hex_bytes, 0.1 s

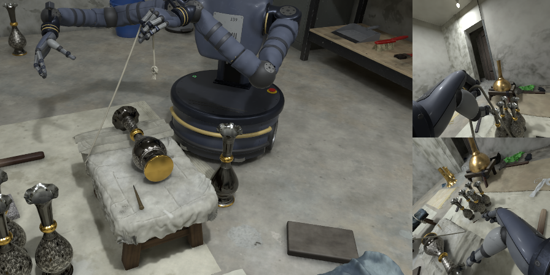R -497 566 1350, 69 54 -49, -68 24 -69, 96, tips 15 -12 123, 21 106 124, 4 106 125, -13 107 122, -28 104 102. L -183 393 1203, -68 61 -41, 18 68 71, 4, tips 15 -17 124, 20 -36 70, 5 -36 71, -12 -78 122, -27 -80 109. Camera 1056, 3 53 85, 100 -6 0

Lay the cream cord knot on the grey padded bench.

80080080080080080000080080080080080080080080080080080080080080080086471F88C8A17C7867F5B800800800800800800800800800800800800800800800
